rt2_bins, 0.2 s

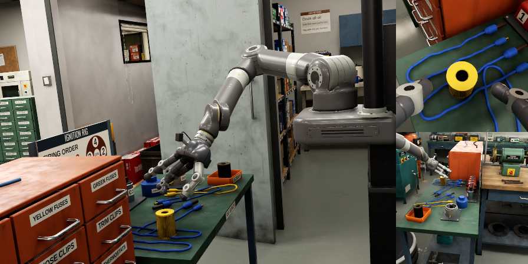R 506 278 129, 33 63 -70, 88 -47 0, 76, tips 0 -51 176, 30 125 156, 0 48 178, -30 124 157. Base. Camera -45 1403 502, 37 -91 -16, -93 -36 -9

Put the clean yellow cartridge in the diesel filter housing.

0 129 130 124 128 128 128 129 128 129 128 128 128 128 128 128 128 128 128 128 128 128 128
